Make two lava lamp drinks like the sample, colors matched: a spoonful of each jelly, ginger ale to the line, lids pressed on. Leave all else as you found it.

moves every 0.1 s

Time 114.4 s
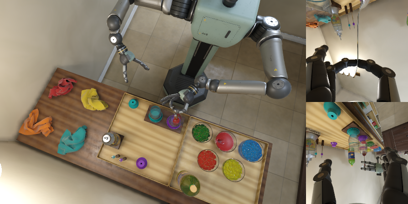C575 R473737359546561435582500557126t500424645i523574647m500574647r477574647e462705478 L526728299428512432566480427000t500508627i523423645m500496628r477422645e644683315

L526486479522500524500e545517501
L535484472529500533500e555519503
L539487467532499536500e556524507
L539493466534498537500e550526510
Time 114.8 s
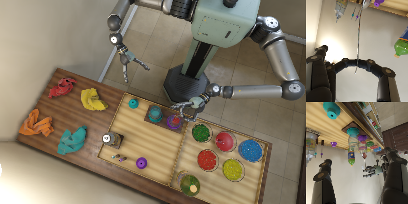C575 R474737359546561435582500557126t500424645i523574647m500574647r477574647e462706478 L540722286424507435561543433000t500508627i523423645m500496628r477422645e667691316

L537502467535498537500e542525513
L535510470535497536500e532525512
L531521473536497536500e524527512
L526530477536497535500e515529510
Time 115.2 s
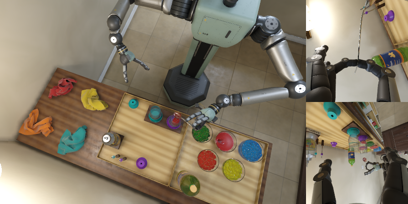C575 R474737359546561435582500557126t500424645i523574647m500574647r477574647e462705478 L554729273424503435525593475000t500508627i523423645m500496628r477422645e682702321

L521539483537497534500e508532509
L518543488536497534500e504532509
L522539494529496528500
L532532496521493520500
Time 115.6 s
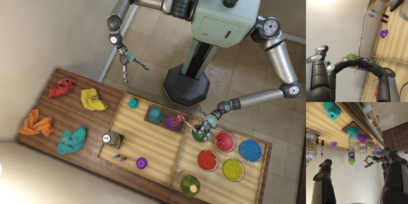C575 R474737359546561435582500557126t500424645i523574647m500574647r477574647e462705478 L563746267427503432483596523000t500508627i523423645m500496628r477422645e686715325

L547522494512489510500
L558515493505487503500e527501516
L563511491502487501500e527496516
L565512491502486500500e527497518
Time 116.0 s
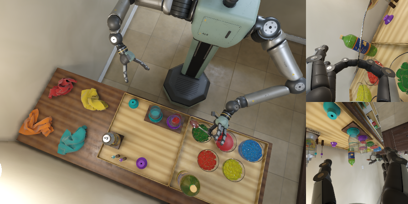C575 R474737359546561435582500557126t500424645i523574647m500574647r477574647e462706478 L584752263438505421473592528000t500508627i523423645m500496628r477422645e697717332

L565512491502485499500e525498519
L562511491501486499500e522497518
L563512490501486500500e520496517
L564512491502486500500e518495516
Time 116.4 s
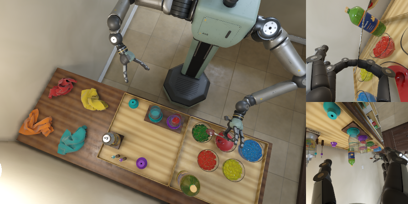C575 R474737359546561435582500557126t500424645i523574647m500574647r477574647e462705478 L615759257459509409468592523000t500508627i523423645m500496628r477422645e708715340

L563512491502486500500e517494515
L561512491503486499500e515493514
L551512494508489495500
L539510496513492491500
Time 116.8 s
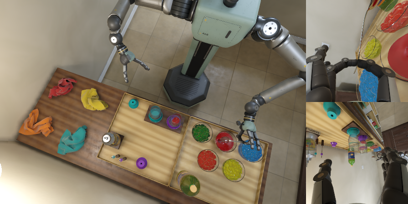C575 R474737359546561435582500557126t500424645i523574647m500574647r477574647e462705478 L640764253476518405469591526000t500508627i523423645m500496628r477422645e716711347

L525509498516495488500
L513507500518498487500
L508507501519500488500
L507505500517500490500
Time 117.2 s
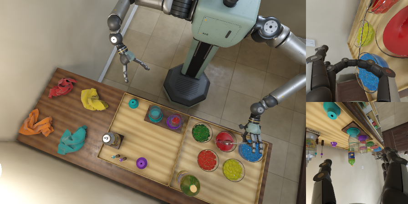C575 R474737359546561435582500557126t500424645i523574647m500574647r477574647e462705478 L645769252485545412485587547000t500508627i523423645m500496628r477422645e721703351

L507504500513499491500
L504503501508499494500t500482488m500530470r500501500
hold
hold
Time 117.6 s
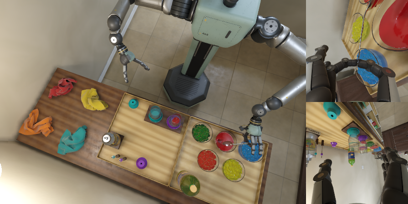C575 R474737359546561435582500557126t500424645i523574647m500574647r477574647e462705478 L647770252489554416490583555000t500509627i523423645m500496628r477423645e720701349

hold
hold
L502496501498502496500
L503492500495503490500
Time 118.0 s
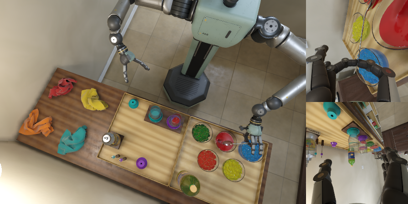C575 R474737359546561435582500557126t500424645i523574647m500574647r477574647e462705478 L647769252489553416493584554000t500509627i523423645m500496628r477423645e720701350

L505488500490504482500
L504484501486506475500
L502484503485507473500e496503495
L500485504486506474500
